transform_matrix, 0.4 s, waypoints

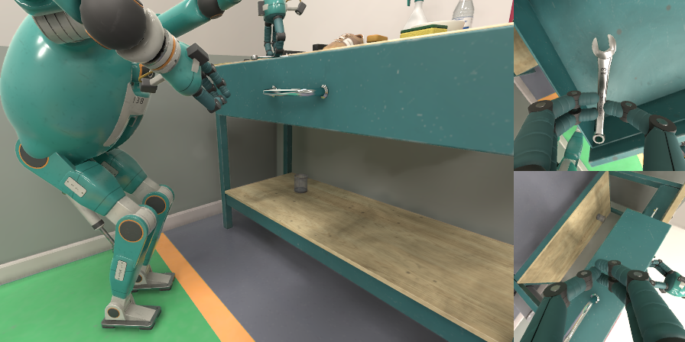R 445 -380 578, 41 80 -44, -25 56 79, 0, tips 0 -6 144, 12 2 146, -12 2 146. L 568 -144 664, 3 2 -100, 18 -98 -1, 5, tips 0 14 130, 12 -8 131, -12 -9 131. Camera 525 -944 599, -2 95 -30, 100 1 -3
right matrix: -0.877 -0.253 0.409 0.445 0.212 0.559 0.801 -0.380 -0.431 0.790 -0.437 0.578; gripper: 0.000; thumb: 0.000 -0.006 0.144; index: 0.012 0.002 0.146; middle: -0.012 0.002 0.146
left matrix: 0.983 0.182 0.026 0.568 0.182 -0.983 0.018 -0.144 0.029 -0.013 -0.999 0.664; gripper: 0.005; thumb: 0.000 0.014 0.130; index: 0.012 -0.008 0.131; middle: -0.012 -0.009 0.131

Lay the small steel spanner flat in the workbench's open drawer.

right matrix: -0.877 -0.253 0.409 0.445 0.212 0.559 0.802 -0.379 -0.431 0.790 -0.436 0.578
left matrix: 0.983 0.181 0.010 0.576 0.181 -0.983 -0.009 -0.161 0.008 0.011 -1.000 0.587; gripper: 0.000; thumb: 0.000 0.006 0.125; index: 0.012 -0.001 0.126; middle: -0.012 -0.002 0.126
